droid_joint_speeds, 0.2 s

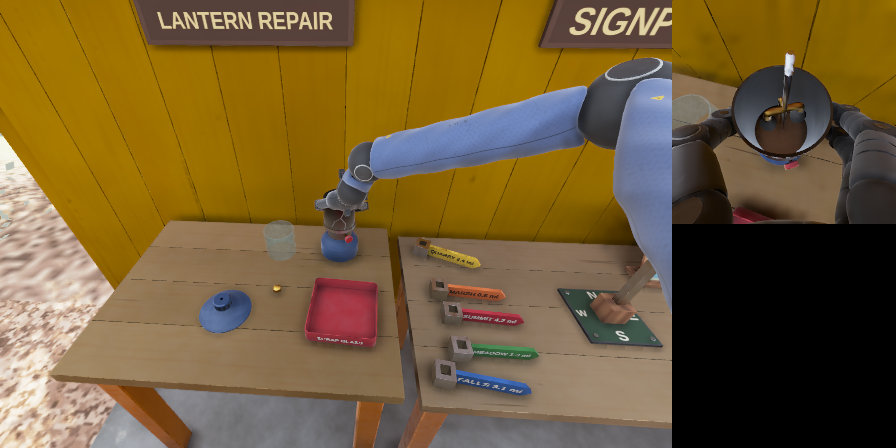R joints 101 18 -118 96 -42 -34 -121, 965 59 211, 70 16 -69, 22 -97 0, 99, tips 0 -64 177, 15 57 178, -15 57 178. Torso joints 733. Camera 144 3 800, 77 7 -63, 8 -100 0

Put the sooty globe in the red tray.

[0.04, 0.00, 0.03, 0.02, -0.05, 0.02, 0.03, 0.45, 0.000, 0.000, 0.000, 0.000, 0.000, 0.000, 0.000, 0.000, 0.000, 0.000]
